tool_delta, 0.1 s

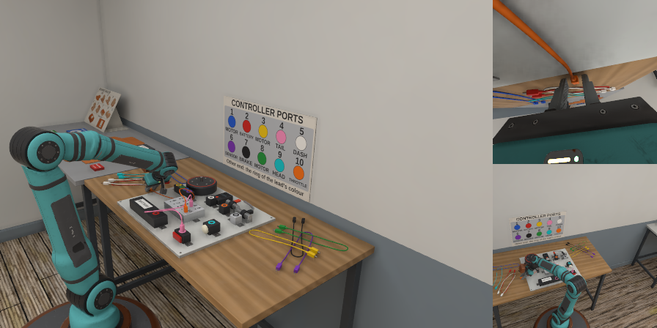R -425 706 1624, -45 73 51, -74 1 -67, 27. Base. Camera 725, 1 33 94, 100 -3 0

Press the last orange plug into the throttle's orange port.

R500500501500500500500 B500500500
